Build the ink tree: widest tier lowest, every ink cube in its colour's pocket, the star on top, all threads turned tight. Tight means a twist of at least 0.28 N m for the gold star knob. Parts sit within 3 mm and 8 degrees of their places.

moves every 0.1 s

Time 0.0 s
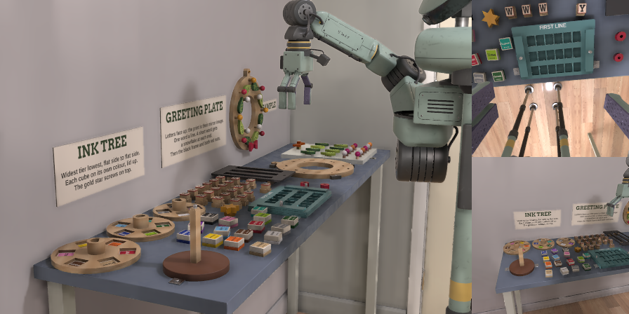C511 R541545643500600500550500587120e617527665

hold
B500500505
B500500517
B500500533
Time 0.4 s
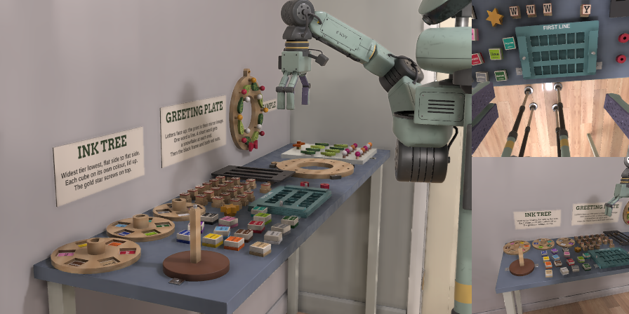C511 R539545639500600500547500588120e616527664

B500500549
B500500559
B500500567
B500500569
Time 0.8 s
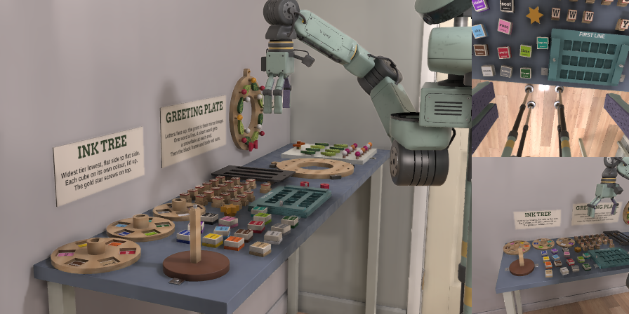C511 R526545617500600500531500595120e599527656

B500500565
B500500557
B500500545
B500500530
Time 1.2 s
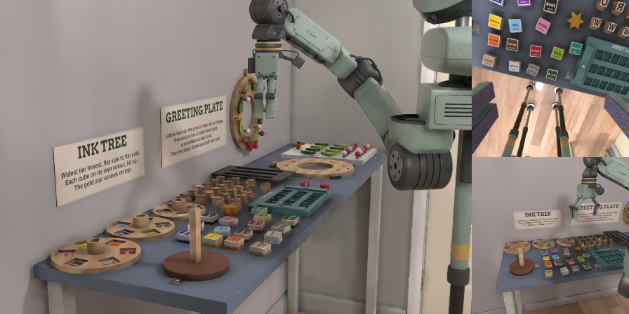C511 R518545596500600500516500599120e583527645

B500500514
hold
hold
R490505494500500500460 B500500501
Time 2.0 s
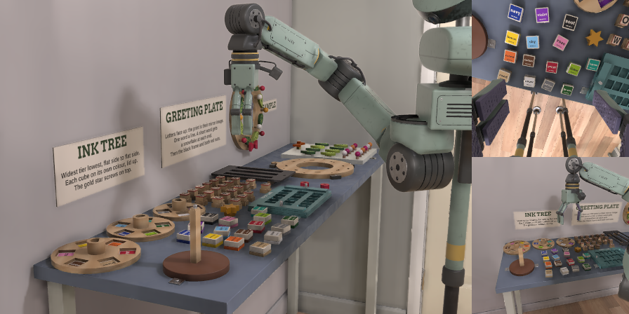C511 R503552586501600500517500599096e569527639

R452522474500502501460e461500480
R453522474500502501460e463501478
R454522474500503501464
R453523474500503501500
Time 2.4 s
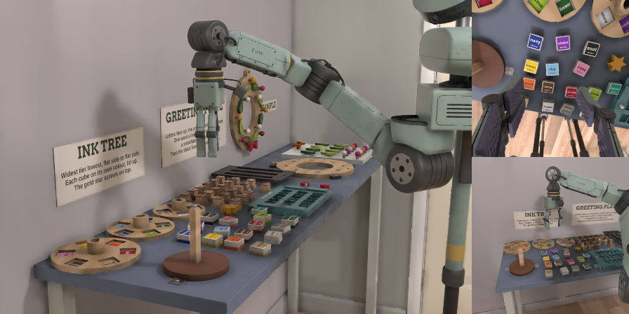C511 R483562575501600500520499598059e552528629

R453522475
R453522475500502502500
R453523474499503502500
R453524474500503501500
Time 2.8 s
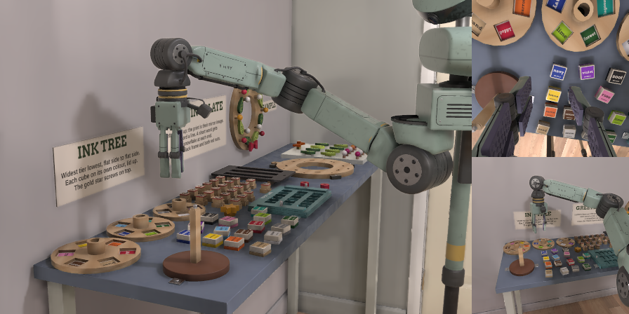C511 R464571565501600500524500597046e536532617

R452524474500502501500
R453524474500502501500
R453524475500503501500
R453524474500503501500
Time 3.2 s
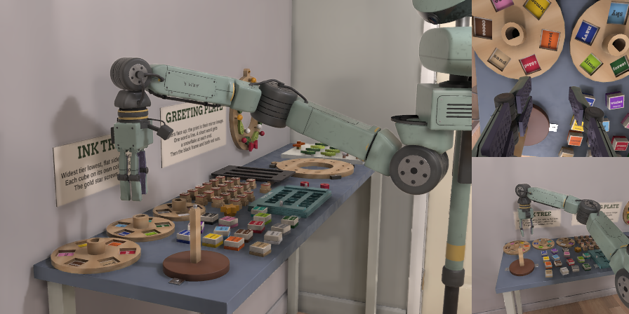C511 R446580555501600500527500596046e522539598

R454524475500502502500
R461522478500502502500
R468520483
R475517487500501501500
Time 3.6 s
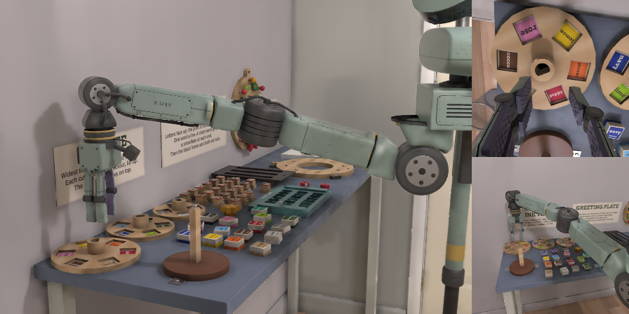C511 R429590546501600500530500595046e514546574

R484515492
R492512496
hold
hold
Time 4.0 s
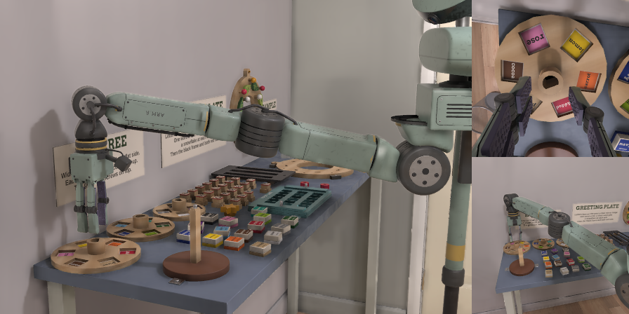C511 R426594544501600500530500595046e512550563

R499500500
hold
hold
R500507500
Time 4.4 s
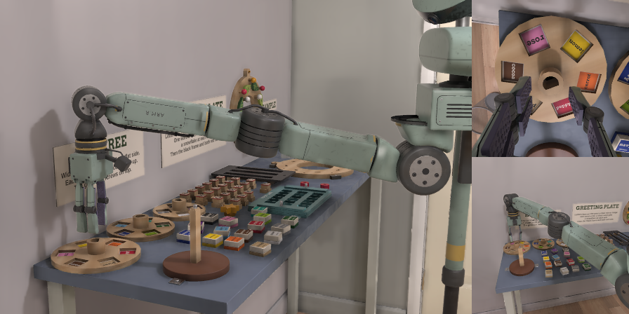C511 R426594544500600500530500595046e512550562

R500515500
R499521501
R499522500
R500517500
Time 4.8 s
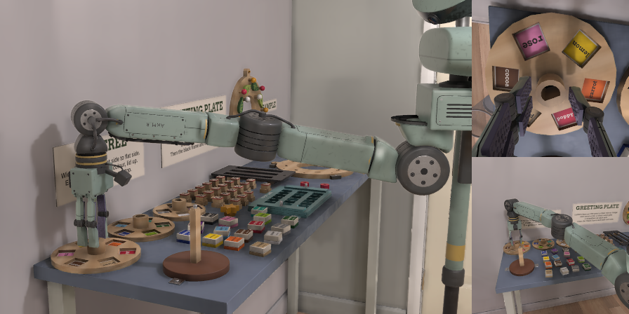C511 R426602544500600500530500595046e512553567

R500511500
R500506501
hold
hold
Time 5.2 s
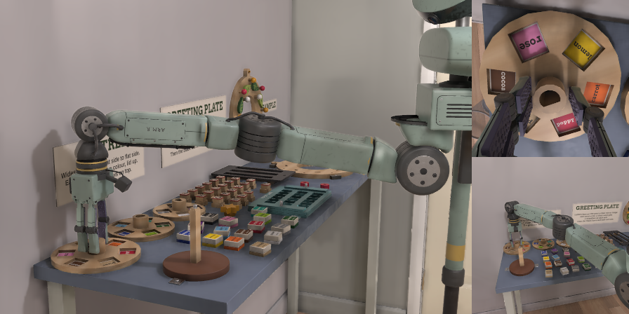C511 R426604544500600500530500595046e512555569

hold
R500499499500500501472
hold
R500500500500500500500
hold
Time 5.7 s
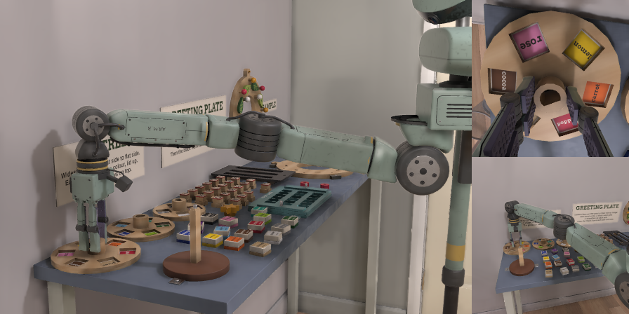C511 R426604544500600500530500595037e512554570

hold
hold
hold
hold
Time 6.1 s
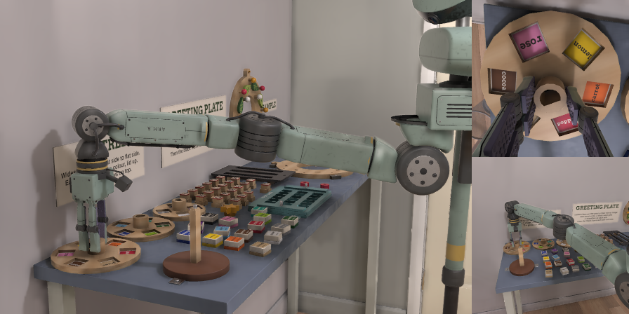C511 R426604544500600500530500595037e512554570

R500495500
R500484500
R505473495500502500500
R514468486500506500500
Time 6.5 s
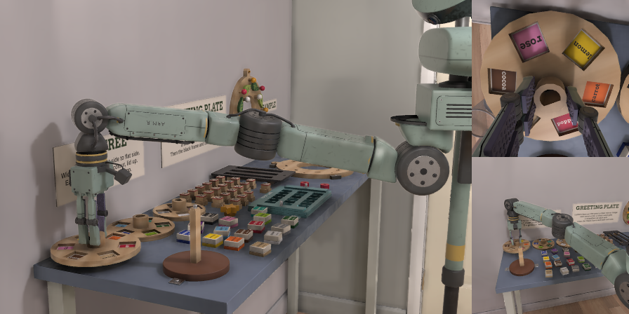C511 R426599543500600500531500595037e512552569

R521465478501511500500
R525463471500514500500
R525460466500516500500
R524461466500517500500
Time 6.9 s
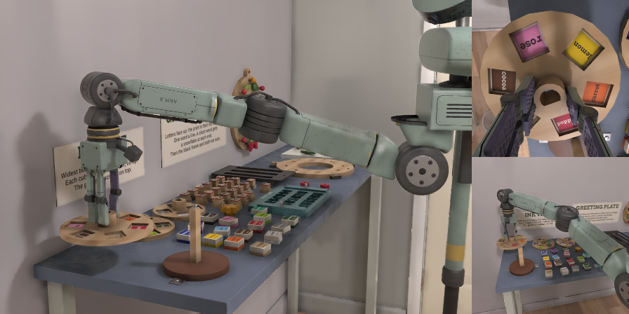C511 R436584533499600500548500588037e515543572

R523461464500517499500
R523463465500516499500
R522465465499515500500
R520470467500513500500
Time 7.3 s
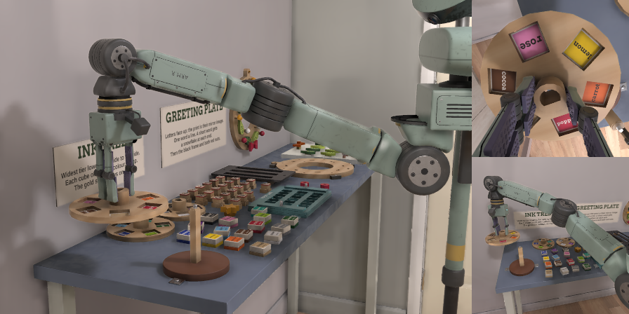C511 R445569517500600500568500574037e517535564

R515482476500508500500
R509498486500504500500
R503506496
hold
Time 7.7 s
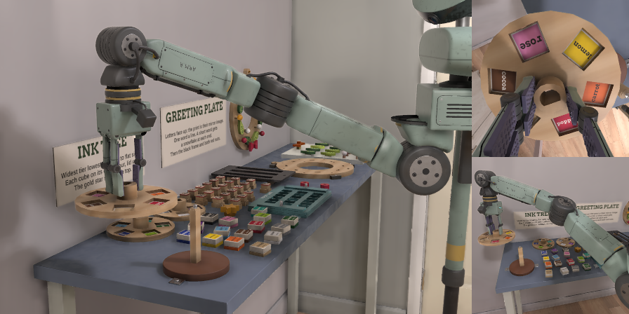C511 R449566511500600501573500568037e518533562

hold
R500499500
hold
hold
R510499506
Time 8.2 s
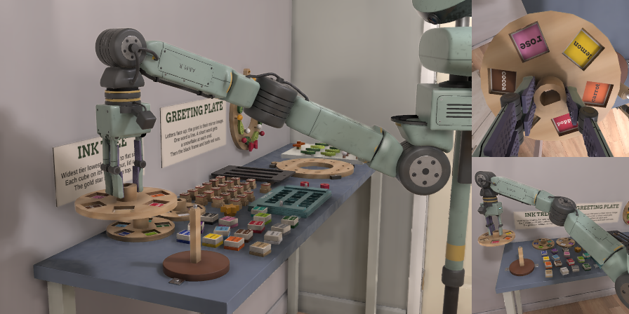C511 R449566511500600500573500568037e518533562

R521499513
R534498522e509488555
R543498526e514487559
R547499528e518489558
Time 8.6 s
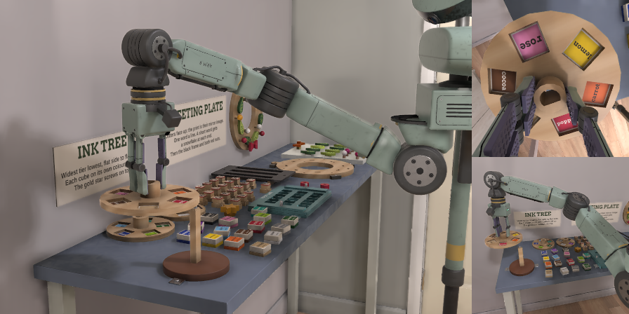C511 R462566518499600500573501568037e521529582

R546499527499499499500e519492551
R538501522e517495540
R530505518e514498530
R517509510
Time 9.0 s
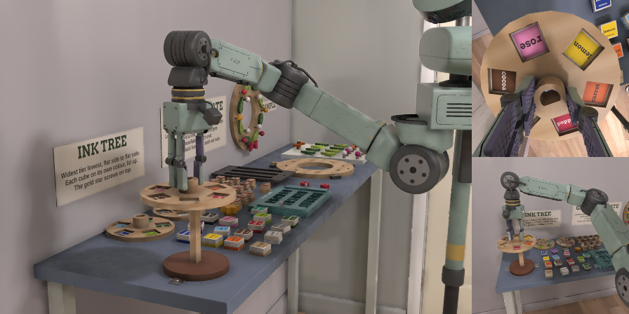C511 R478567527499600499573501569037e529527600

R506512504
R501511500
R500511500
R500512501
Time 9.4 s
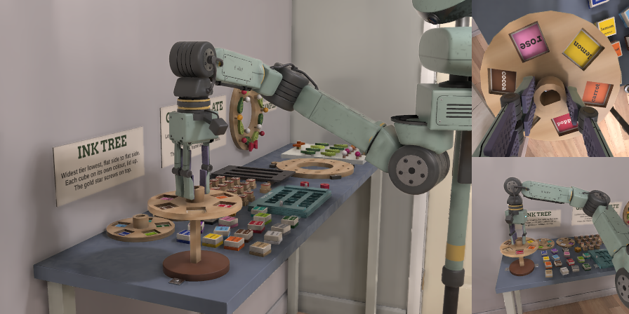C511 R479572528500600500573501569037e529529602

R500515501
R500524500
R499533499
R500537500
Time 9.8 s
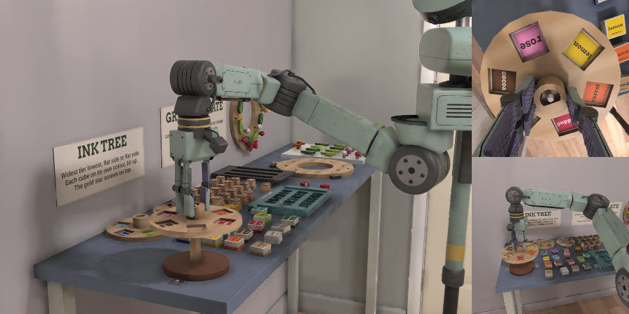C511 R479582528500600500573500569037e527533604

R500536500
R500534500
R500530500
R500522500
